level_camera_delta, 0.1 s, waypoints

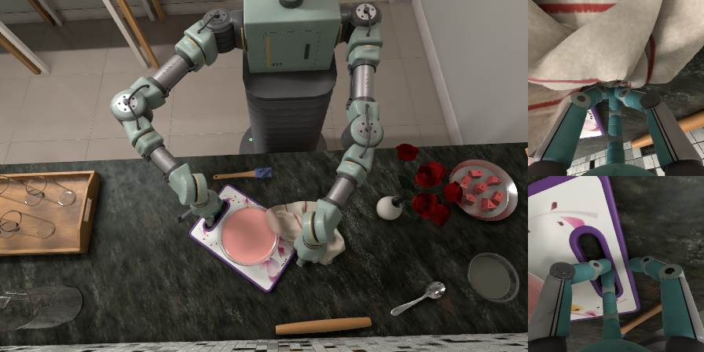R -218 974 246, 1 100 0, -17 0 99, 20, tips 0 -16 142, 19 17 146, -8 -9 141. L 95 973 91, -5 97 -22, 99 2 -15, 0, tips 0 4 147, 5 -4 147, -5 -4 146. Base. Camera 1899, -4 93 36, 100 4 0

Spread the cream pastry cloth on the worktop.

R498504500501501501485t500511495i478481485m523500487 L500510499500500500536t500474482i470519473m530519472 B500500500
